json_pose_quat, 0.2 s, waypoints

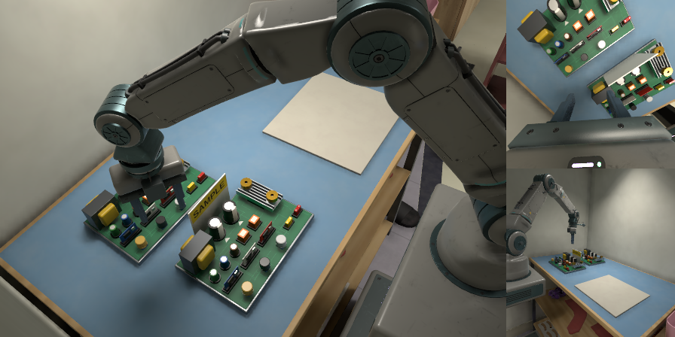R 572 245 166, 0 0 -100, -55 -84 -1, 60. Base. Camera 164 503 774, 39 -52 -76, -84 -54 -6
{"arm": {"position": [0.572, 0.245, 0.166], "rotation": [0.002, -0.958, 0.286, -0.001], "gripper": 0.060}, "base": [0.000, 0.000, 0.000]}

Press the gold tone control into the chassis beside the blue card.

{"arm": {"position": [0.560, 0.240, 0.171], "rotation": [0.003, -0.958, 0.286, 0.000]}}
